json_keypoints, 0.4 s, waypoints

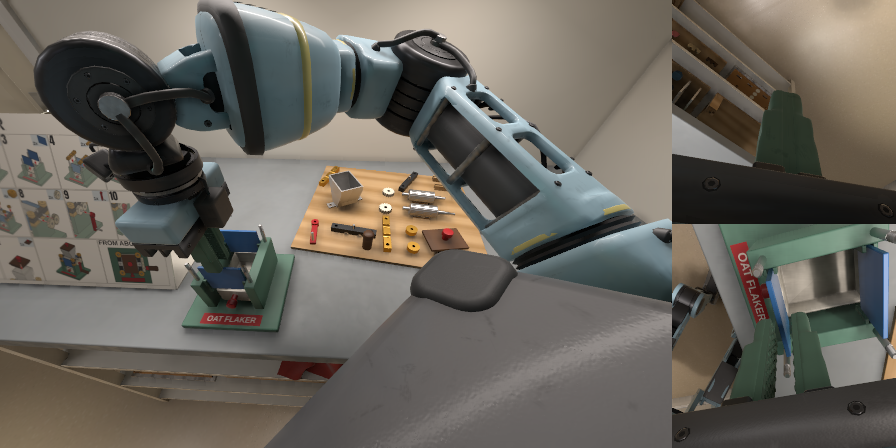R 449 -58 131, 1 1 -100, 71 -70 0, 13. L 374 362 247, 0 0 -100, 26 97 0, 0. Base. Head -42 44. Camera 192 -55 385, 54 -48 -69, -67 -75 0
{"right": {"points": [448.6, -58.4, 250.7, 437.6, -46.1, 130.7, 460.9, -69.1, 130.7]}, "left": {"points": [374.7, 362.5, 367.4, 377.0, 371.9, 247.4, 371.8, 352.6, 247.5]}, "base": [0.0, 0.0, 0.000], "head": [-0.730, 0.767]}

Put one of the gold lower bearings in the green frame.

{"right": {"points": [481.3, -119.7, 294.5, 458.2, -91.5, 174.5, 506.3, -146.1, 174.4]}, "left": {"points": [374.7, 362.3, 367.5, 377.0, 371.9, 247.5, 371.7, 352.3, 247.5]}, "base": [0.1, 0.3, 0.000]}
